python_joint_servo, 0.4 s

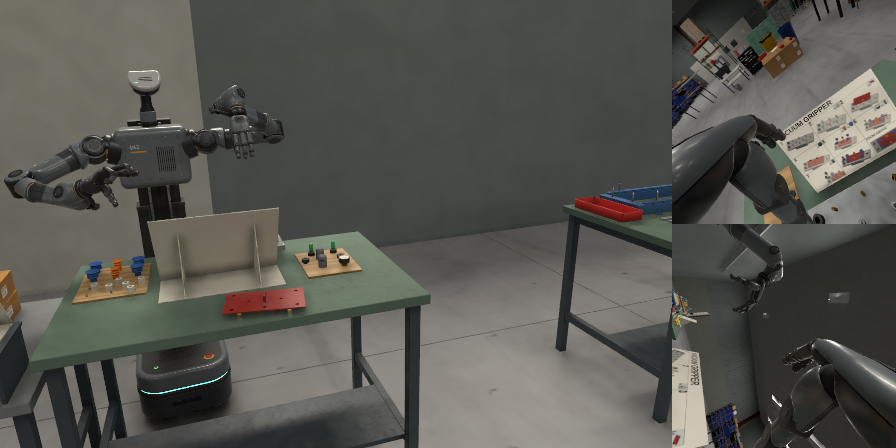R joints 28 69 -41 116 37 25 -3, 600 -99 364, 76 60 -23, -21 57 79, 96, tips 17 -13 122, 29 106 123, 6 107 125, -13 40 67. L joints 18 91 15 133 86 -88 48, 476 299 426, 0 0 -100, -100 0 0, 96, tips 17 13 122, 29 -106 123, 6 -107 125, -18 -107 121. Torso joints 705. Base. Camera 2308 21 692, -90 32 -29, 34 94 -4
right.servo_j([0.483, 1.203, -0.715, 2.024, 0.649, 0.432, -0.048])
right.gripper.move(0.096)
right.move_thumb(0.017, -0.013, 0.122)
right.move_index(0.029, 0.106, 0.123)
right.move_middle(0.006, 0.107, 0.125)
right.move_ring(-0.013, 0.040, 0.067)
left.servo_j([0.311, 1.595, 0.270, 2.319, 1.504, -1.529, 0.839])
left.gripper.move(0.096)
left.move_thumb(0.017, 0.013, 0.122)
left.move_index(0.029, -0.106, 0.123)
left.move_middle(0.006, -0.107, 0.125)
left.move_ring(-0.018, -0.107, 0.121)
torso.move(0.705)
base.move(0.000, 0.000, 0.000)

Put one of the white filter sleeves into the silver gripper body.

right.servo_j([0.397, 1.120, -0.691, 2.087, 0.832, -0.059, 0.272])
right.move_index(0.029, 0.106, 0.124)
left.servo_j([0.309, 1.594, 0.271, 2.318, 1.503, -1.528, 0.838])
